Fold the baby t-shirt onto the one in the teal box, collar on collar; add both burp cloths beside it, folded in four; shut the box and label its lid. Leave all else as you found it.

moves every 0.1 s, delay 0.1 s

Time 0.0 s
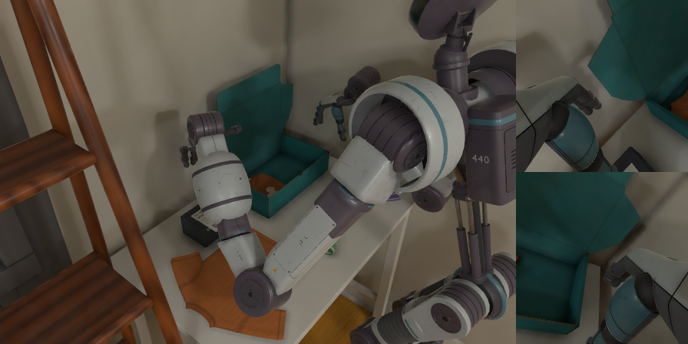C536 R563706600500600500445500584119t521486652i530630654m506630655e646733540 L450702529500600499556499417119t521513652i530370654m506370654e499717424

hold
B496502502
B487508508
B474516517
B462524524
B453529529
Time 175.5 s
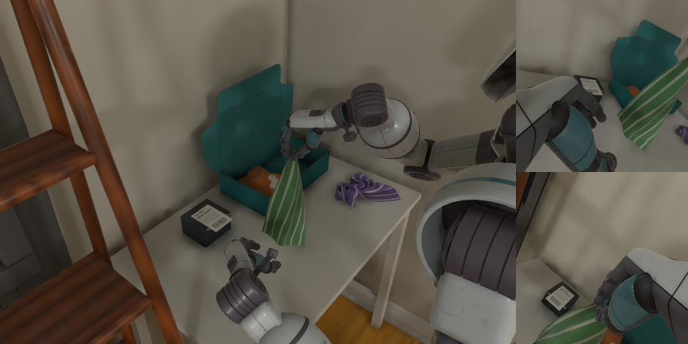C536 R520663495471594516416467542000t522551651i530570654m506569653e627695530 L499711446554560559573501432056t521480653i530404655m505404655e568737336

R495476501504504510500 L499502513509497492500t500501500e504498491
R496480500504503508500 L499502511508497493500t500502500e505500497
R497485500503502506500 L499501508506497495500
R498493501
L500501502501500499500
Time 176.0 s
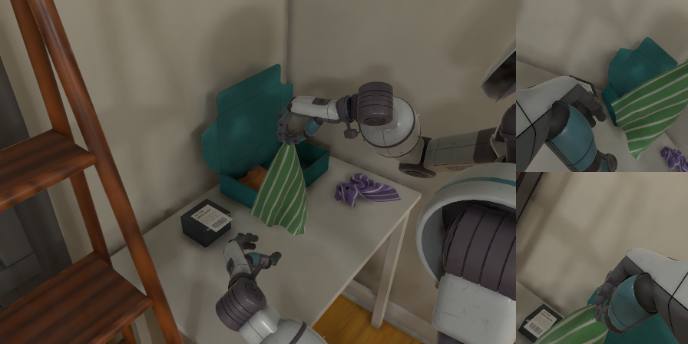C536 R516651496458587524424451544000t522551651i530570654m506569653e623692530 L499711453558543569576500435060t521482653i530402655m505402655e571737335

R500500500500500501500
L500500500
hold
hold
hold
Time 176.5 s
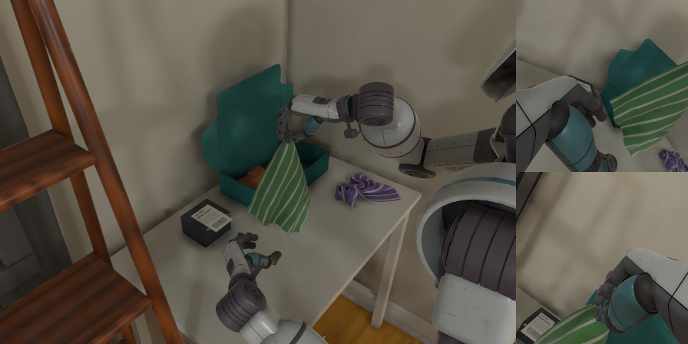C536 R516651496457587525425450544000t522551651i530570654m506569653e623693530 L499711453559542569576500435060t521482653i530402655m505402655e571737336

hold
hold
hold
hold
hold
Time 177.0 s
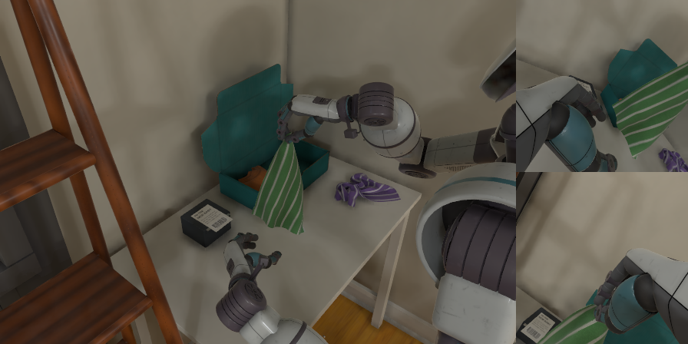C536 R516651496457587525425450544000t522551651i530570654m506569653e623693530 L499711453559542569576500435060t521482653i530402655m505402655e571737336

hold
hold
hold
hold
hold
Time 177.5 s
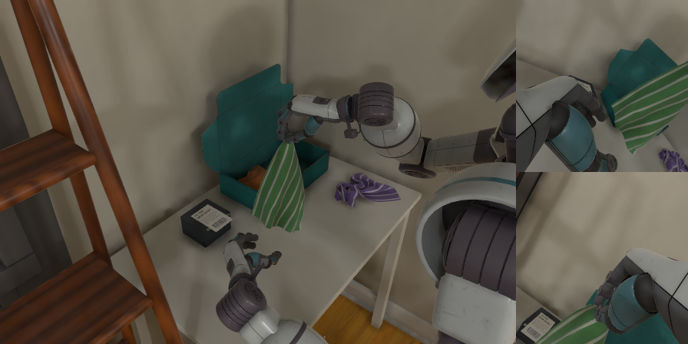C536 R516651496457587525425450544000t522551651i530570654m506569653e623693530 L499711453559542569576500435060t521482653i530402655m505402655e571737336

hold
hold
hold
hold
hold
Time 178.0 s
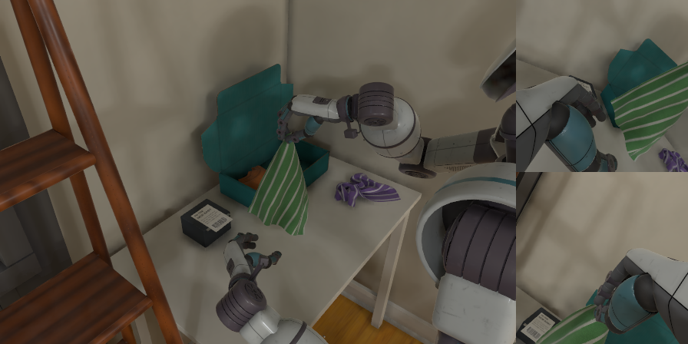C536 R516651496457587525425450544000t522551651i530570654m506569653e623693530 L499711453559542569576500435060t521482653i530402655m505402655e571737336

hold
hold
hold
hold
hold
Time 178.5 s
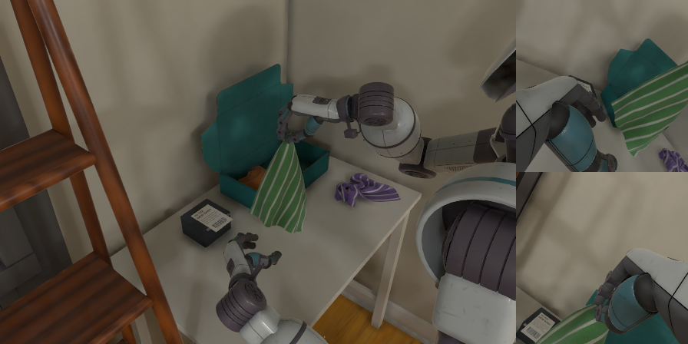C536 R516651496457587525425450544000t522551651i530570654m506569653e623693530 L499711453559542569576500435060t521482653i530402655m505402655e571737336

hold
hold
hold
hold
hold
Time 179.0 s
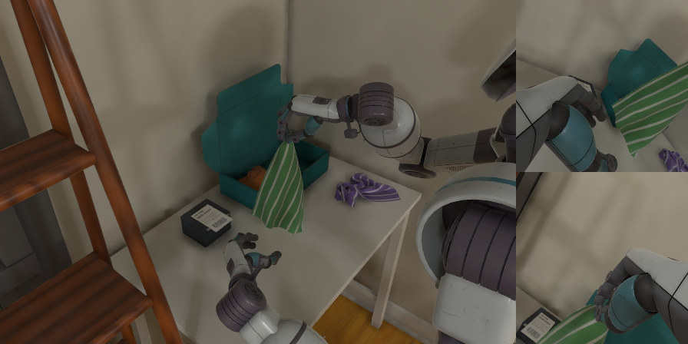C536 R516651496457587525425450544000t522551651i530570654m506569653e623693530 L499711453559542569576500435060t521482653i530402655m505402655e571737336

hold
hold
hold
hold
hold
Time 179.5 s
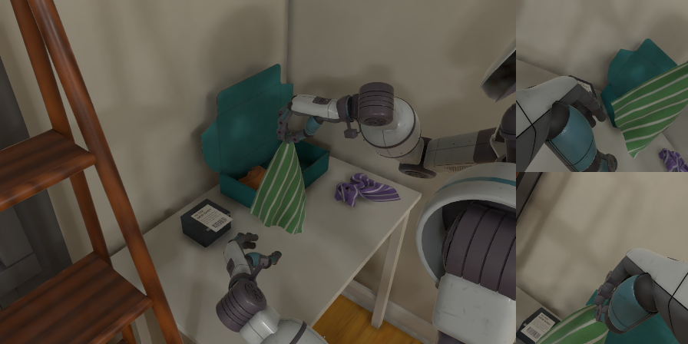C536 R516651496457587525425450544000t522551651i530570654m506569653e623693530 L499711453559542569576500435060t521482653i530402655m505402655e571737336

hold
hold
hold
hold
hold
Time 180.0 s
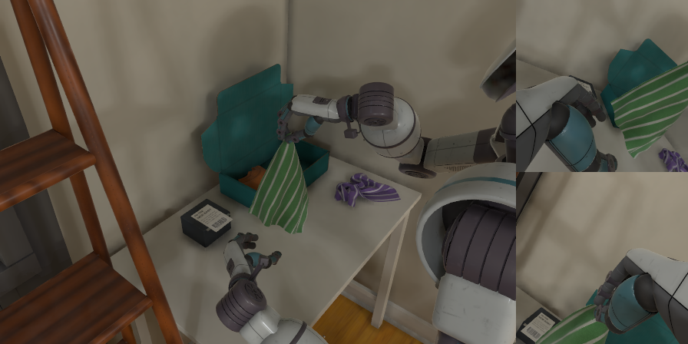C536 R516651496457587525425450544000t522551651i530570654m506569653e623693530 L499711453559542569576500435060t521482653i530402655m505402655e571737336

hold
hold
hold
hold
hold
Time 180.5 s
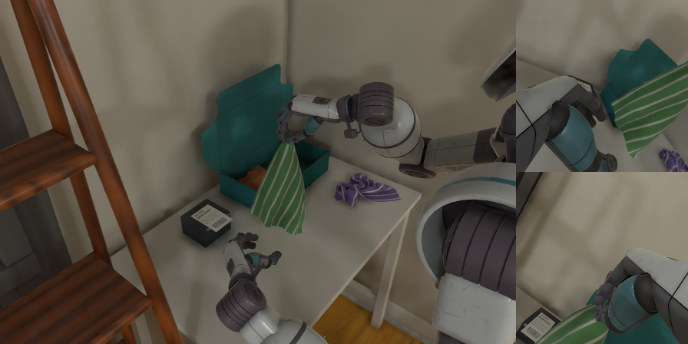C536 R516651496457587525425450544000t522551651i530570654m506569653e623693530 L499711453559542569576500435060t521482653i530402655m505402655e571737336

hold
hold
hold
hold
hold
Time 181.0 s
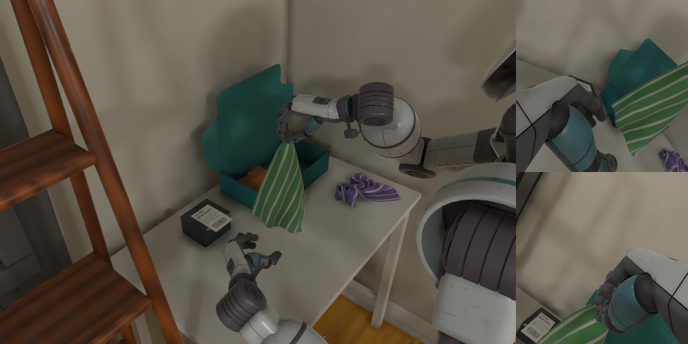C536 R516651496457587525425450544000t522551651i530570654m506569653e623693530 L499711453559542569576500435060t521482653i530402655m505402655e571737336

hold
L499501507501502499500t500499500
L499501515502505498500i500501500m500501500
L497501523503508497500
L495501528503510496500t500498500i500502500m500502500
L493501530504511496500t500496500i500502499
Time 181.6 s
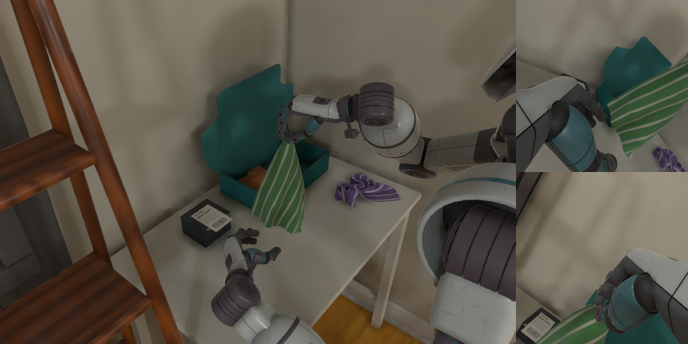C536 R516651496457587525425450544000t522551651i530570654m506569653e623693530 L500711459565539566572500430059t521482653i530403655m505403655e566737340

L491501528504512496500t500499500i500501500e471498528
L489502525503512496500t500499500
L487502522503512497500m500501500
L485502520502512497500i500501500
L484502520502511497500t500499500m500501500
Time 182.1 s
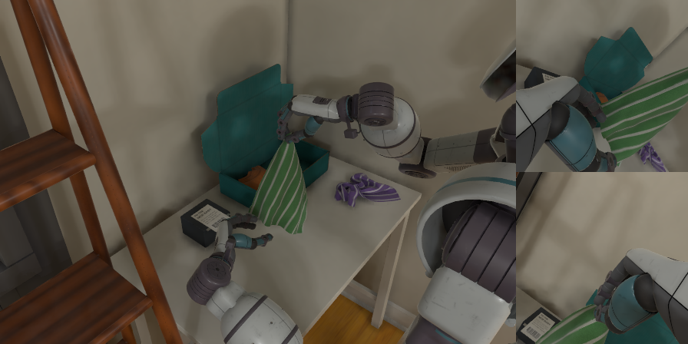C536 R516651496457587525425450544000t522551651i530570654m506569653e623693530 L496711473581529552554500416055t521479653i530404655m505404655e550735354

L484502520502511497500t500497500i500503500m500501500
L485502519502512497500t500499500i500501500
R500500500 L486501519501512497500
L487501519501512497500i500501500
L489501519501512497500t500499500i500501500m500501500
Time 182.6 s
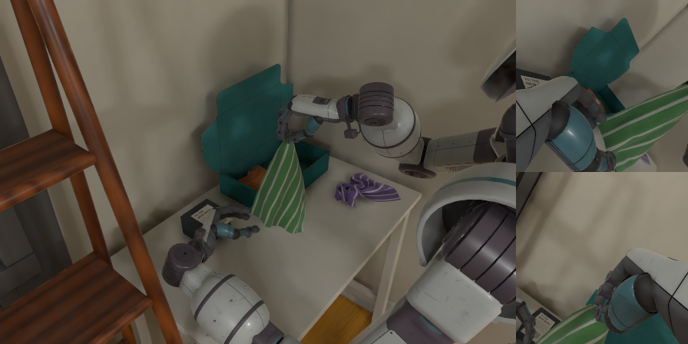C536 R516651496457587525425450544000t522551651i530570654m506569653e623693530 L489712483592522533533500406052t521478653i530406655m506405655e533728369

L491501518500512498500
L493501515500510498500
L495500511500507499500i500499500
L498500506
hold
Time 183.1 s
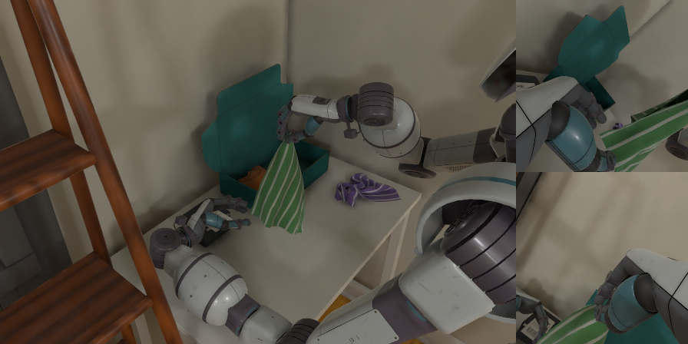C536 R516651496457587525425450544000t522551651i530570654m506569653e623693530 L485712490598517514514500401050t521477653i530407655m506406655e521719383

L501500500500500500500
hold
L500500500
hold
hold
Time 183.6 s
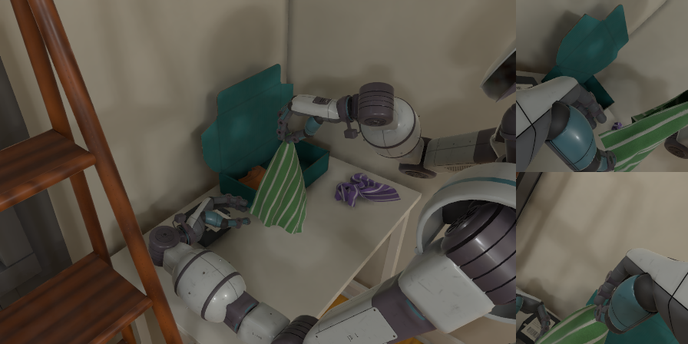C536 R516651496457587525425450544000t522551651i530570654m506569653e623693530 L485712491598517513513500401051t521477653i530406655m506406655e520719384

hold
hold
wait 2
L505500501i500501500
L510501502t500496500i500504500m500502500
R500500500 L516501503t500499500i500502500e507506492
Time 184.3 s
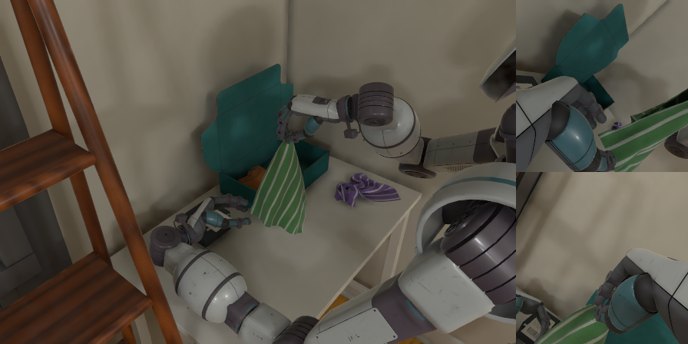C536 R516651496457587525425450544000t522551651i530570654m506569653e623693530 L487712491598517513513500401050t521477653i530407655m506406655e521719384

L517500503t500497500i500504500m500505500e504505487
L513500502t500496500i500504500m500505500e502503489
L507501501
L503500500t500497499i500504499
Lt501490498i500508498m500504499
